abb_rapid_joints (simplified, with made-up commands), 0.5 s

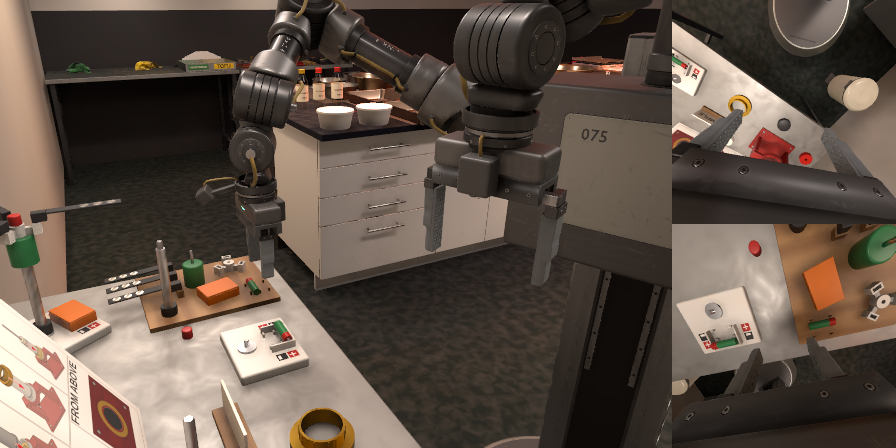R joints -27 124 6 119 -55 15 -23, 390 -504 104, 0 0 -100, -40 -92 -1, 62. L joints 139 -12 -115 86 -55 50 -167, 451 -71 281, 0 0 -100, 0 100 0, 110. Torso joints 607. Base. Camera 927 132 522, -70 -60 -39, -65 76 0
T_ROB_R: MoveAbsJ [-26.5,123.7,6.3,118.8,-54.5,15.1,-22.9], v10, fine, tool0;
T_ROB_R: g_MoveTo 61.9;
T_ROB_L: MoveAbsJ [139.5,-11.7,-115.4,86.3,-54.7,50.4,-166.8], v10, fine, tool0;
T_ROB_L: g_MoveTo 110.0;
Set_torso [606.5];
Set_base [0.0,0.0,0.0];

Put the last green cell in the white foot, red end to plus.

T_ROB_R: MoveAbsJ [-19.9,115.7,-5.1,113.4,-56.5,11.9,-36.5], v200, fine, tool0;
T_ROB_L: MoveAbsJ [139.5,-11.7,-115.4,86.4,-54.7,50.4,-166.8], v10, fine, tool0;
